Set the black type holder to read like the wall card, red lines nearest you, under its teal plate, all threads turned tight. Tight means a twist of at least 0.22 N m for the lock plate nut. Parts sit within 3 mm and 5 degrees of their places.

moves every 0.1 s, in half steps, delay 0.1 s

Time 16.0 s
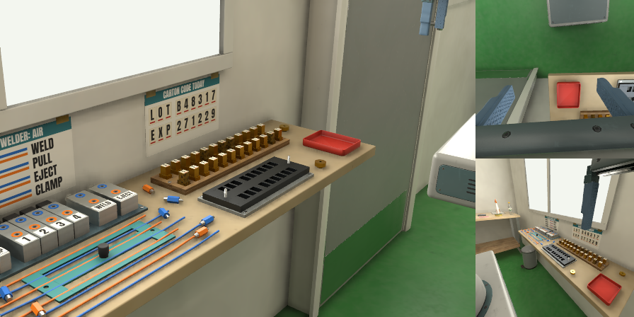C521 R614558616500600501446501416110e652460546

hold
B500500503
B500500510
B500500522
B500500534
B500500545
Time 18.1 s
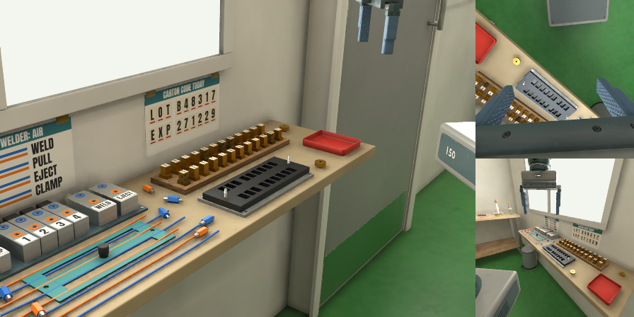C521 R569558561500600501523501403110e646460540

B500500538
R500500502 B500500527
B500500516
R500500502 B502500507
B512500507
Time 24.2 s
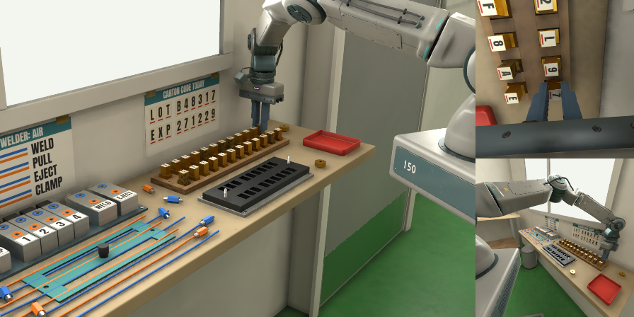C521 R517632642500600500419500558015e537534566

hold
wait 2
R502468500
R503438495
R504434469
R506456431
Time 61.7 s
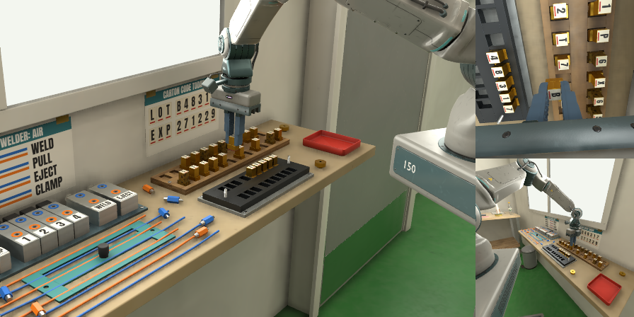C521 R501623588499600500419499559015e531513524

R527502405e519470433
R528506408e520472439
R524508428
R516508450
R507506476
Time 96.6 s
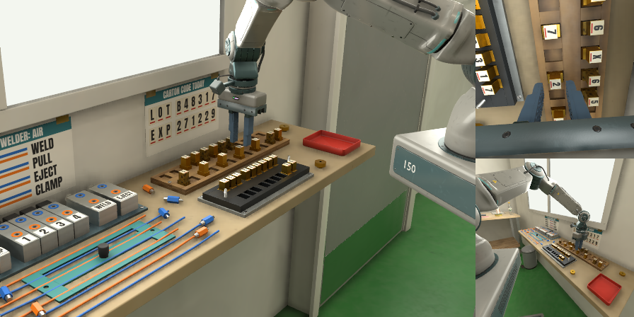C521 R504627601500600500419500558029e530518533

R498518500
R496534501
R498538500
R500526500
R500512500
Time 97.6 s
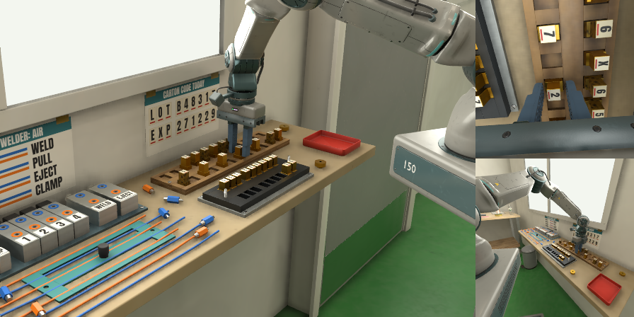C521 R504634601499600500419500558020e529522535

hold
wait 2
R502466500
R505436495
R519432476
R539456451e519448451
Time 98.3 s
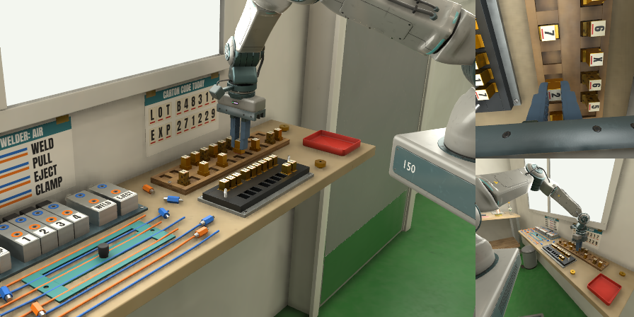C521 R504628601499600500419499558015e530518533

R556478427
R570492412
R578502404
R577506407
R560508424
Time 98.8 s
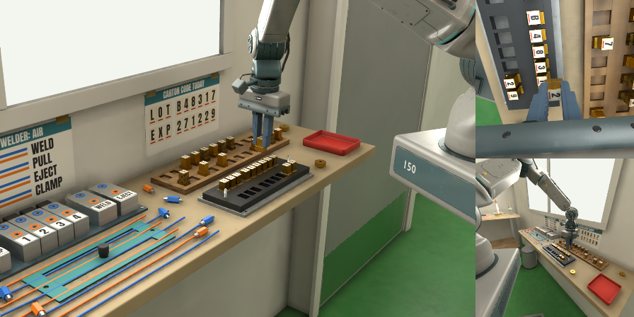C521 R518622583499600500419499558015e537503520

R542508446
R521506475500500498500
hold
R500500500
hold
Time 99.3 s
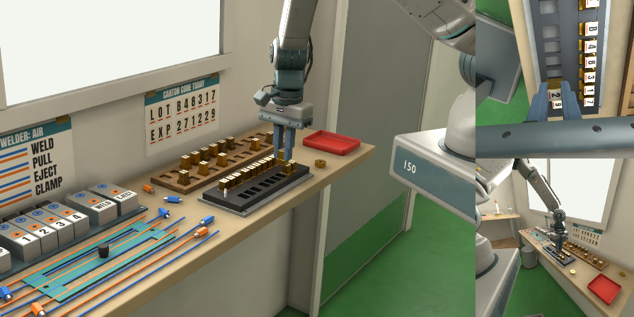C521 R528624571500600500419500558015e541497515

R500504500
R498520498
R498536498498500500500e482526514
R498540500e481528516
R500534502e485522515
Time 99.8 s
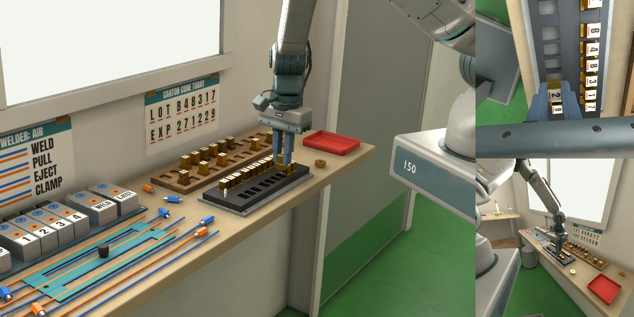C521 R528628571500600500419500558015e539500516

R500526502e488516511
R500520500e491512508
R500512500e495508505
Re498502502
hold
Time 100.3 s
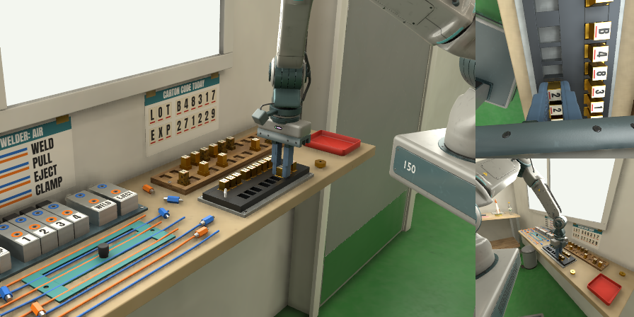C521 R528634571500600499419500558015e536504519

hold
R500502500500500500514
hold
hold
hold
R500486500
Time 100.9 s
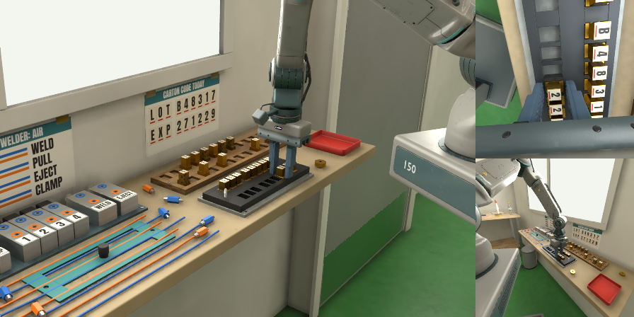C521 R528634571500600500419500558029e536504519

R500460500
R482446504
R453456508
R417476515
R388492521
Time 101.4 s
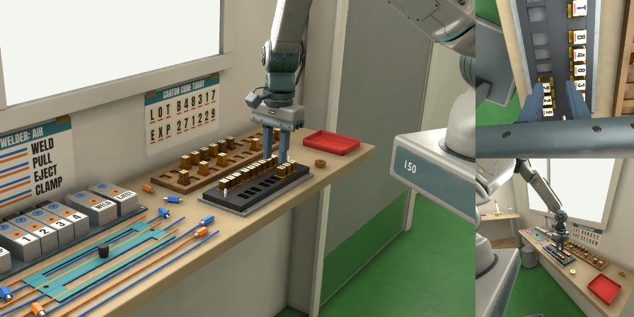C521 R521625572499600499419500558029e539500515

R374498524e462564494
R368500525
R366502525
R367506527502500502500
R384510522
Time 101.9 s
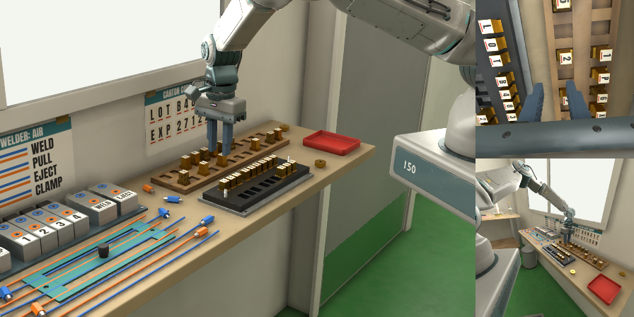C521 R489624578500600499419501558029e530515515

R413514516
R449512510
R477508507
R494502501
hold
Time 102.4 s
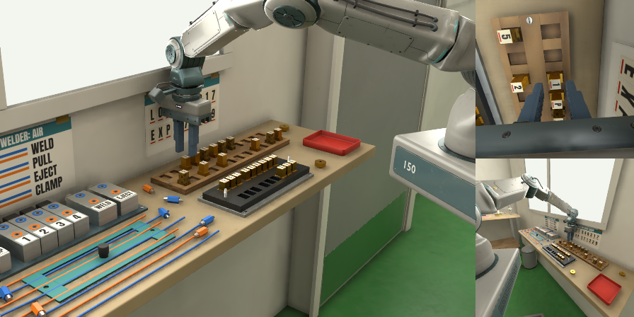C521 R473627581500600500419500558029e525528522

hold
hold
R500518502
R498534502
R498538500
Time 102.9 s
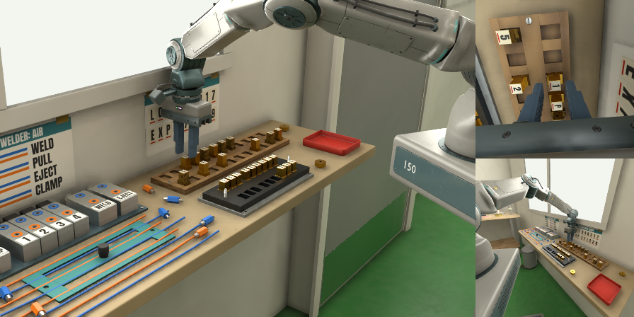C521 R473629581500600500419500558029e525529522

R498526500
R500512500
hold
hold
R500500500500500500471
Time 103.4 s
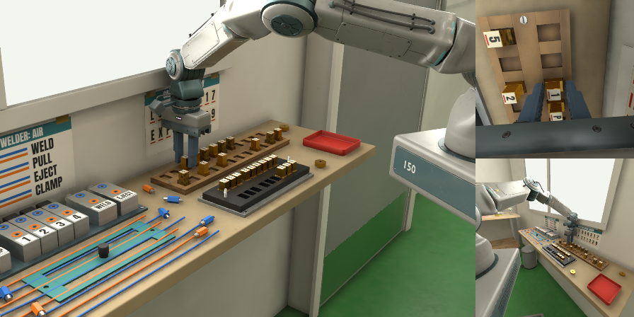C521 R473634581500600500419500558029e524532523

R500500500
hold
hold
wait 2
R502466500
R505436497e509464484
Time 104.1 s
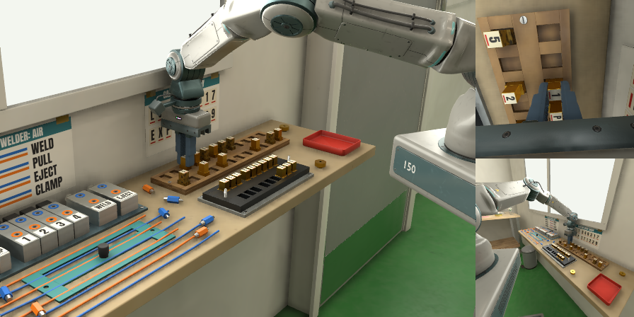C521 R473634581500600500419500558015e524532523

R529432490
R561458481
R595478474
R616492468
R625500462
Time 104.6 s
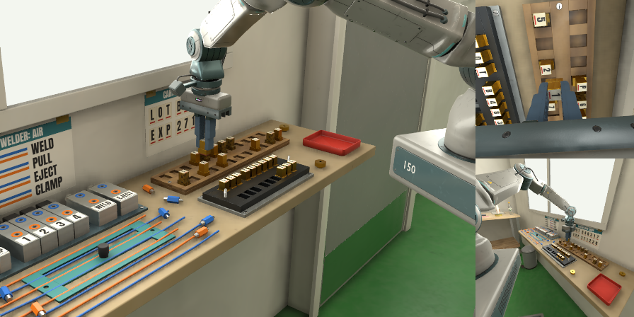C521 R487622577499600500419499558015e529518516

R625502464
R625502464e537442480
R621506465e534448487
R596508472
R568508482
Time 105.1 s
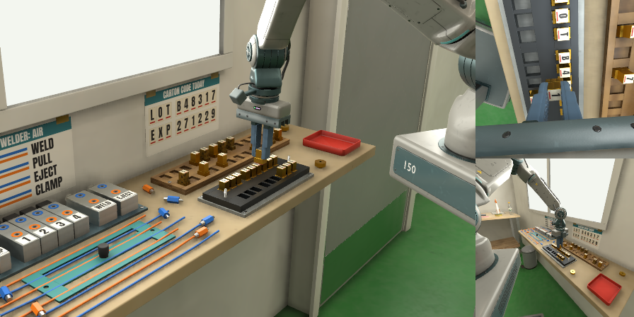C521 R518623568499600501419499558015e539501510

R533506491
R512502498
hold
hold
hold
R500520500
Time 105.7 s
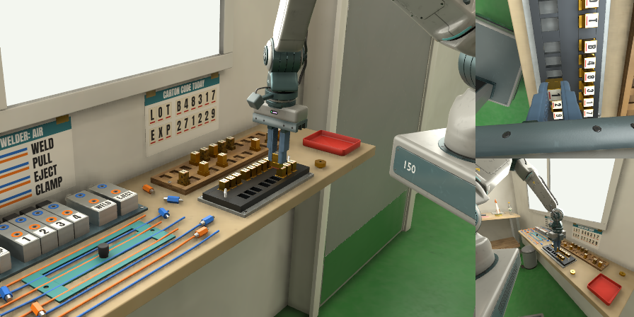C521 R524624566500600500419499558015e541498511

R500538500498500500500
R500542500
R498532500
R500526500
R500520500
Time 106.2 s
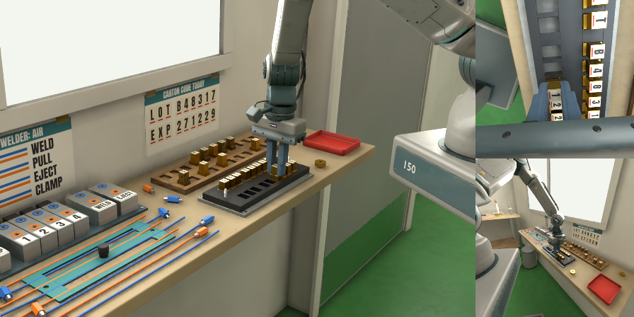C521 R524632566500600499419500558015e538502514

R500510500
R500504500
hold
hold
R500502500500500500514
hold
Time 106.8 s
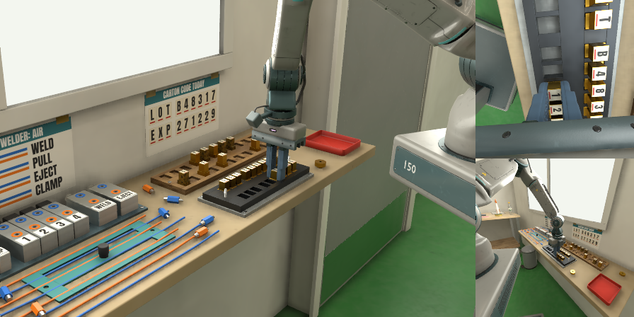C521 R524634566499600500419500558015e537504515

hold
hold
R500486500
R500460500
R487446509
R466456523
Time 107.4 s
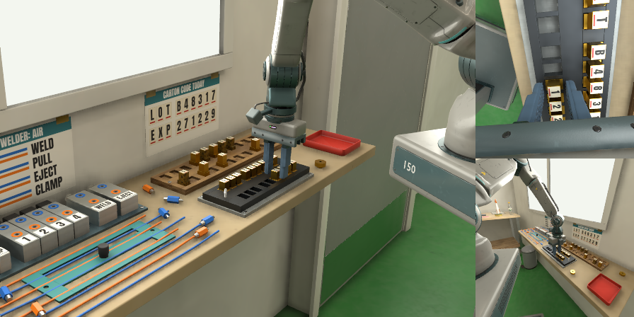C521 R524631566499600500419500558029e538502514

R437476542
R416490556e470546512
R405500564
R402506569
R412510561502498500500
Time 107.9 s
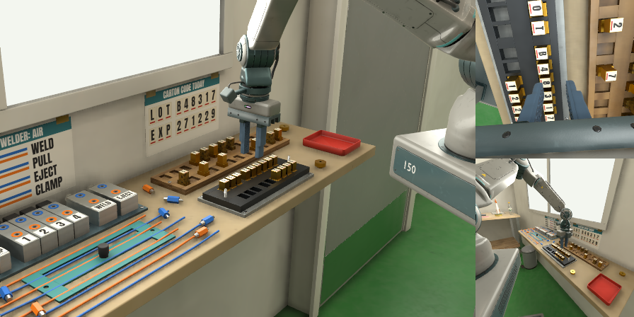C521 R508624577500600500419500559029e534508516

R436514544
R462512524
R484506511
hold
R500500498
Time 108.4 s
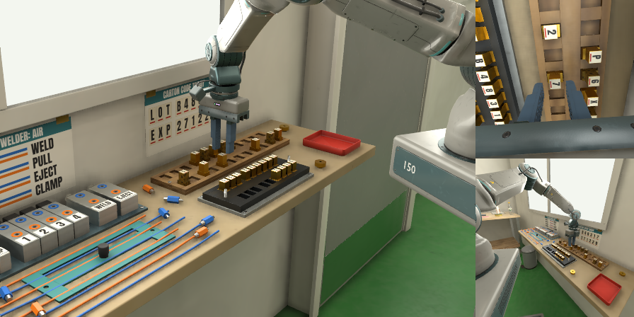C521 R494627587500600500418500558029e529518523

hold
hold
R500518500
R500536500
R500540500
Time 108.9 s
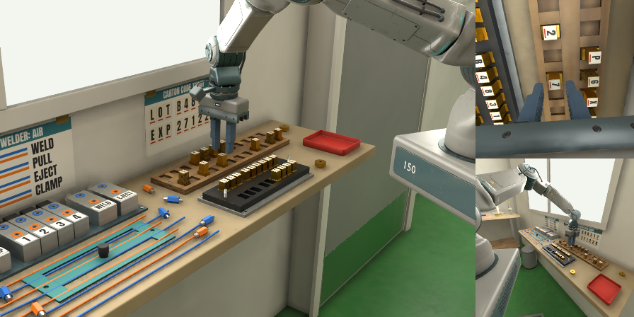C521 R494628587500600500418500558029e529519523

R498526500
R500512500
R502504500500502500500
hold
R500500500500500500471
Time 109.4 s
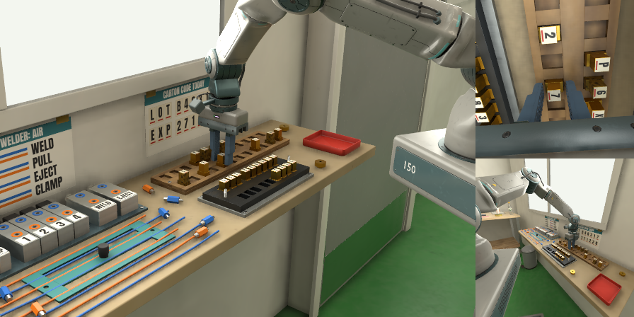C521 R494634587500600500419500558029e528522524

hold
R500500500
hold
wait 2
R500466500
R504436497e513464483
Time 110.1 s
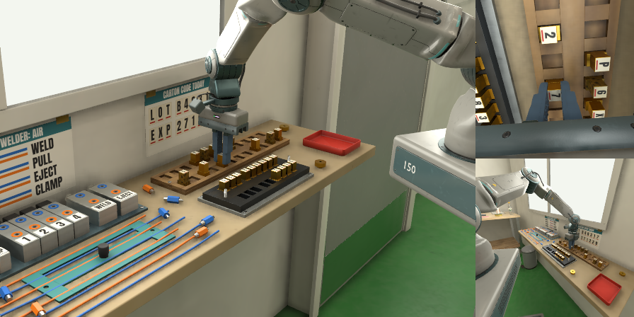C521 R494634587500600500419500558015e528522524

R520432479e520450469
R545456460e524446460
R567478439e529442453
R581492426e533442450
R587502419e537444452
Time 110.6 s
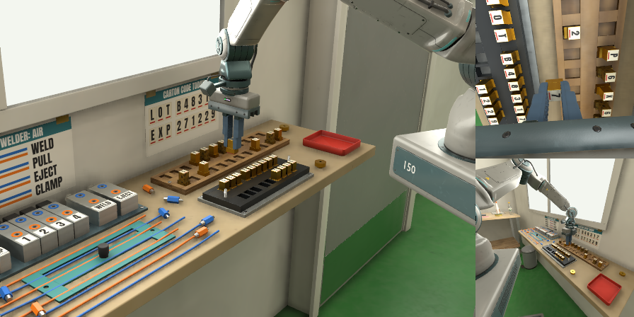C521 R502622580500600500419499558015e533510516

R586506421e537450460
R571508436e529464472
R548508457e518478480
R524506479
hold
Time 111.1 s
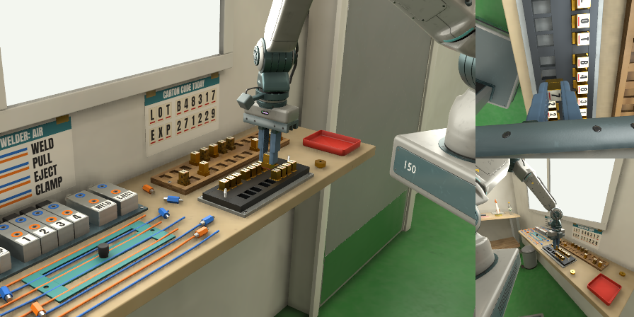C521 R520623563500600501419499558015e541499507

hold
hold
hold
R498520500
R498538498498500500500
